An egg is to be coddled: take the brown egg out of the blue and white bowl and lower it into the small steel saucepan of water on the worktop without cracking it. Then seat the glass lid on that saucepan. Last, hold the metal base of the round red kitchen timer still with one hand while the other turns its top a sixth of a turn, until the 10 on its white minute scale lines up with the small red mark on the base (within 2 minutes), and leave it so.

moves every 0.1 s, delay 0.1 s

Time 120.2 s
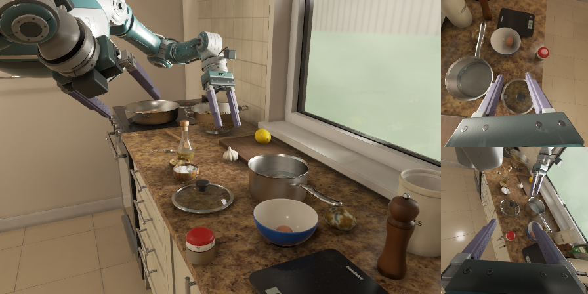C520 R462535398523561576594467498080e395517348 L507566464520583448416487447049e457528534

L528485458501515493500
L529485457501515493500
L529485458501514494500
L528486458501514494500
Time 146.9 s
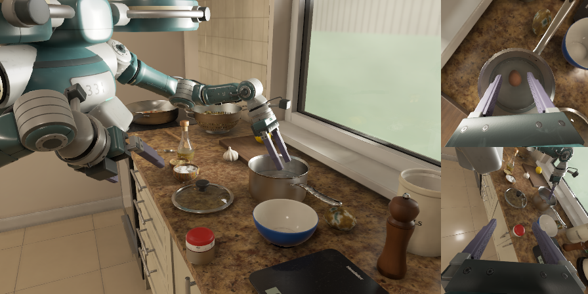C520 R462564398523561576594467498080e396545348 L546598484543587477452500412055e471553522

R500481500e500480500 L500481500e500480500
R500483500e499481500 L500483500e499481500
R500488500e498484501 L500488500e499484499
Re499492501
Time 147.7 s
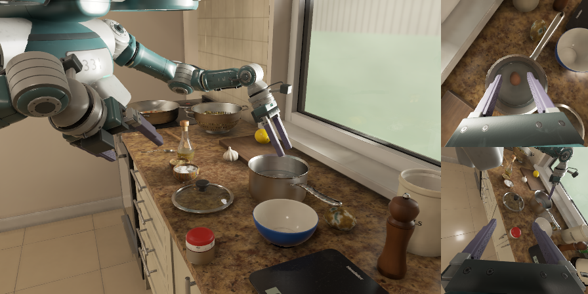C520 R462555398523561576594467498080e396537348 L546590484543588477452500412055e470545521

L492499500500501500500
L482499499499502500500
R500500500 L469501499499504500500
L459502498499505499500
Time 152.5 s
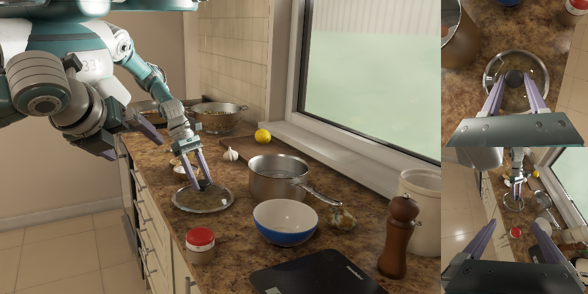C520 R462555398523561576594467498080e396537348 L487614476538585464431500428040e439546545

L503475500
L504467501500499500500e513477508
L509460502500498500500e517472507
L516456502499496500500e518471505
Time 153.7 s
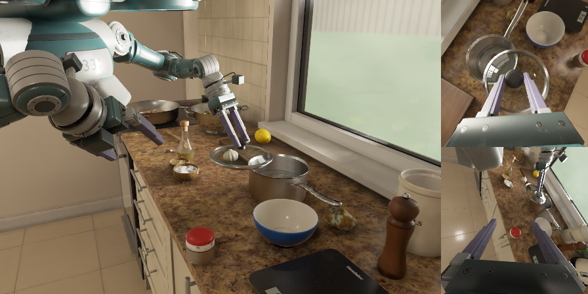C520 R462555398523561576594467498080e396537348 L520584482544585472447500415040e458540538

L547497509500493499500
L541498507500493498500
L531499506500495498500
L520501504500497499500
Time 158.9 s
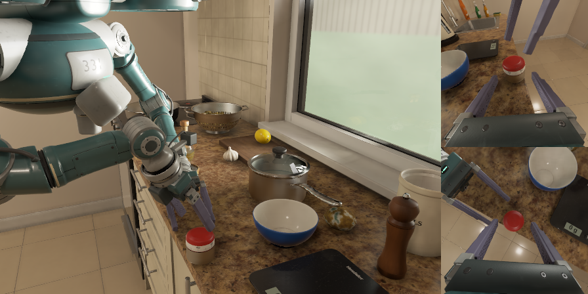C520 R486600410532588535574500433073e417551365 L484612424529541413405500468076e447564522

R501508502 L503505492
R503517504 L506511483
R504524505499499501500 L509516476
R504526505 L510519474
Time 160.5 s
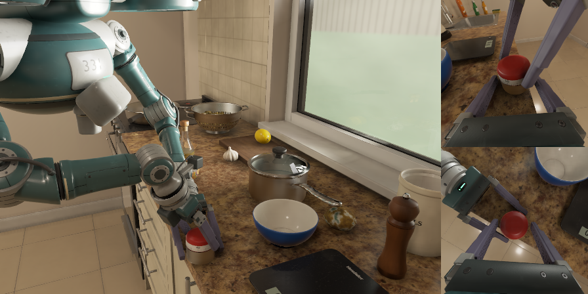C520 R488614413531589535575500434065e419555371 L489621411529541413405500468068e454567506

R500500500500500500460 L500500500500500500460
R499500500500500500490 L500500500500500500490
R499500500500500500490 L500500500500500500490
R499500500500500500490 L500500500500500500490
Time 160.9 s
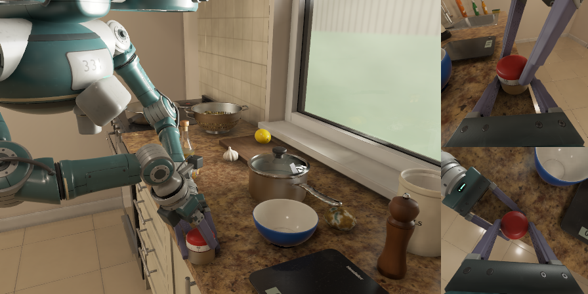C520 R488614413531589535575500434060e419555371 L489621410529541413405500468061e454567506

hold
hold
hold
hold
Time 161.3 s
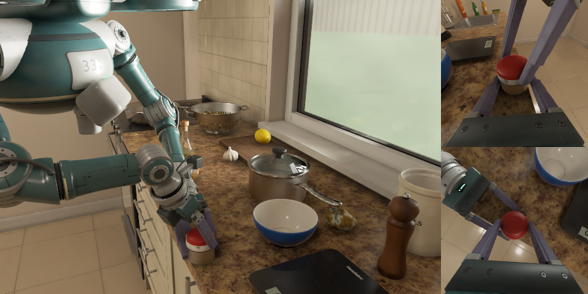C520 R488614413531589535575500434060e419555371 L489621410529541413405500469061e454567506

hold
R500500500500506500500
R500500500500512500500
R500500499500516500500
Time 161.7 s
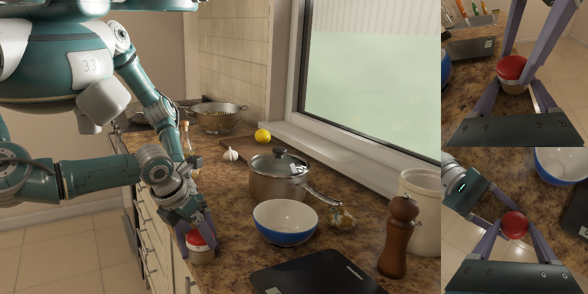C520 R488614413533589533571500430060e418556371 L489621410529541413405500469061e454567506

R501500499500518500500
R501500499500520500500
R501500499500520500500 L501500500
R500500499500520500500
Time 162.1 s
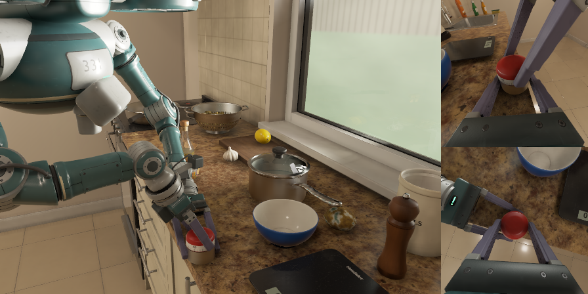C520 R489614413540589523551500414060e415559373 L489621410528540413405500469061e454567506

R500500499500520500500
R500501499500521500500
R500501499500520500500
R500500499500520500500
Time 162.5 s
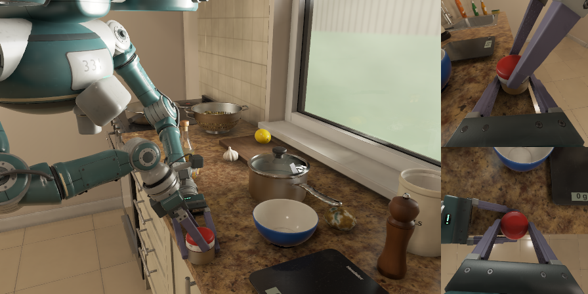C520 R489614413545588511524500403060e414562377 L489621410528540413405500469061e454567506

R500500499500520500500e503504513
R500501499500520500500e507500510
R500501499500520500500e511496505
R500501499499518500500e514493502
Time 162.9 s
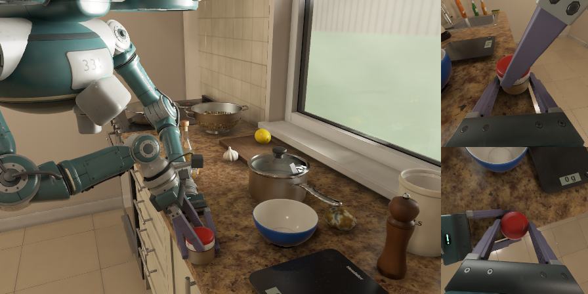C520 R489614413547589498495500400060e417563381 L489621411528540413405500469061e454566506

R500500499499514500500e513492501
R500500499500509500500
hold
hold
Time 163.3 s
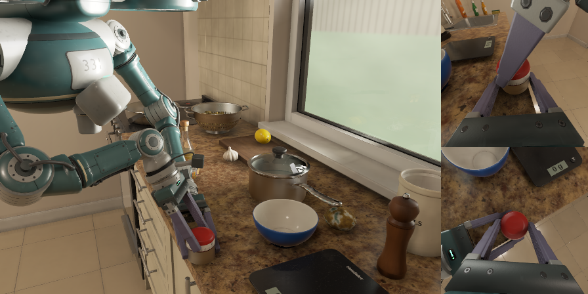C520 R489614412546588490478500402060e420561381 L489621410528541413405500469061e454566505

R500500500499500500510 L501500500500500500515
hold
hold
hold
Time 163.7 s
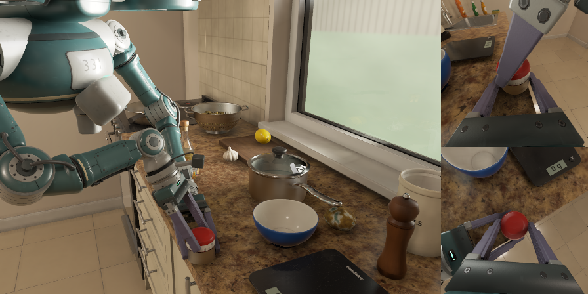C520 R489614412546588490478500402060e420561381 L489621410528540413405500469061e455566505

hold
R500500500
R500499500 L499500502
R498493500e504495494 L497497508
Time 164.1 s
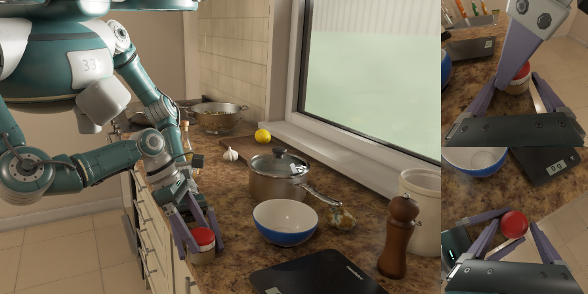C520 R489614412546588490478500402070e420561381 L489621410528541413405500469076e454566506

R496484501e508489489 L494493516
R494473502e511484486 L491486526
R492465502e513479485 L489480534
R491462503e513478486 L488475536
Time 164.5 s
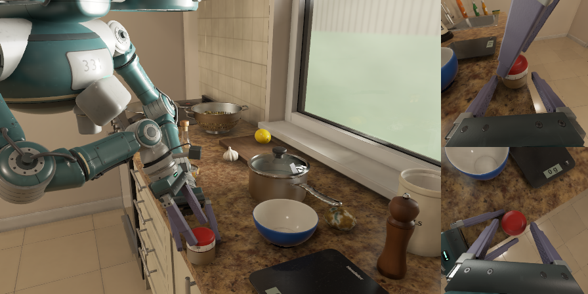C520 R487605413546588490478500402070e424555376 L486617419529541413405500469076e450565518

R491462502e513478489 L488472533500500500500
R492469502e512480491 L491475525
R495478501500500501500e510482493 L494481516
R497489500e506489496 L497489507
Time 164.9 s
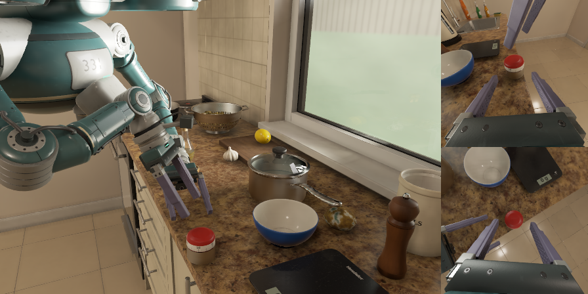C520 R483591413546588490478500402070e429546372 L482607431529541414405500469076e444560531

hold
hold
hold
hold
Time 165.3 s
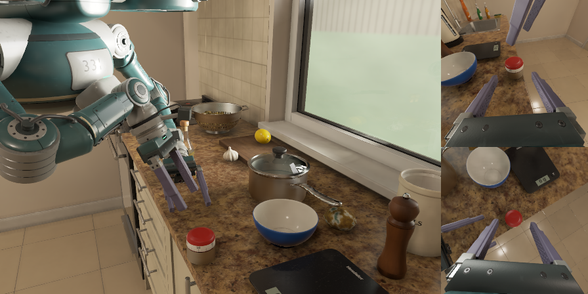C520 R483589413545589490478500402070e429545372 L481605432529541413405500469076e444559531

hold
hold
hold
hold
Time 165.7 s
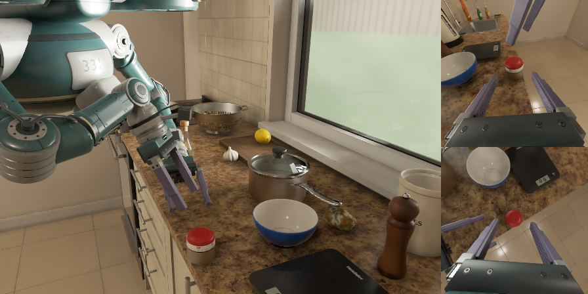C520 R483589414545589490478500402070e429545372 L481605432529541413405500469076e444559531

hold
hold
hold
hold
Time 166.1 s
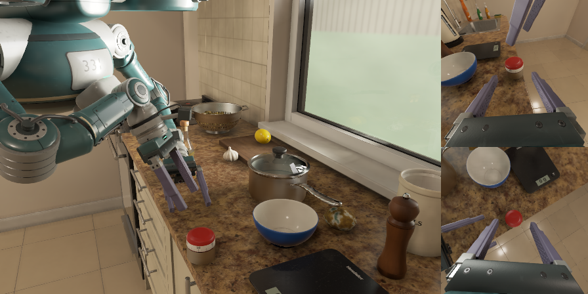C520 R483589414545589490478500402070e429545372 L481605432529541413405500469076e444559531

hold
hold
hold
hold
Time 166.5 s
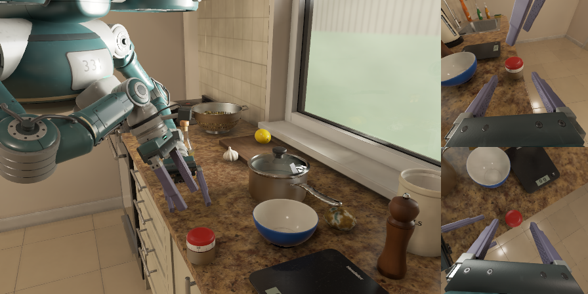C520 R483589414545589490478500402070e429545372 L481605432529541413405500469076e444559531

done
